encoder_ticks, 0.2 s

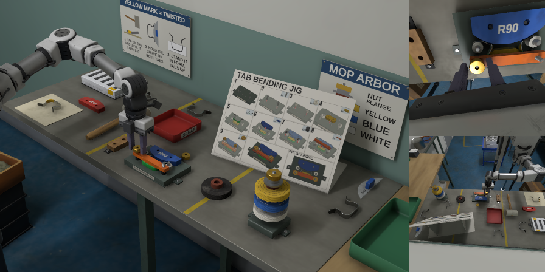R joints -12 102 93 110 79 83 -104, 578 -324 866, -1 -1 -100, 11 -99 0, 38. Torso joints 569. Base. Camera -415 -1463 1816, 65 56 -52, 66 -75 2
1914,3212,3103,3301,2947,2992,864,38,569,0,0,2048

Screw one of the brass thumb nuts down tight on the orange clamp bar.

1912,3237,3120,3306,2932,2965,538,38,569,0,0,2048
